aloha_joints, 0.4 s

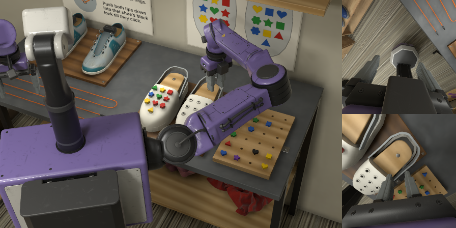R joints 134 70 38 95 75 94 -35, 494 -441 117, 0 1 -100, 40 -92 -1, 30. L joints 151 38 44 112 -22 -91 76, 439 176 246, 0 0 -100, 0 -100 0, 94. Torso joints 701. Base. Camera -782 -146 1263, 71 -8 -70, -15 -99 -4
[2.629, 0.671, 0.760, 1.957, -0.383, -1.582, 1.327, 1.00, 2.331, 1.222, 0.666, 1.655, 1.310, 1.649, -0.610, 0.31, 0.701, 0.000, 0.000, 0.000]

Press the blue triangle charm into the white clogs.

[2.628, 0.670, 0.760, 1.956, -0.384, -1.582, 1.327, 1.00, 2.300, 1.338, 0.612, 1.484, 1.271, 1.611, -0.391, 0.31, 0.701, 0.000, 0.000, 0.000]
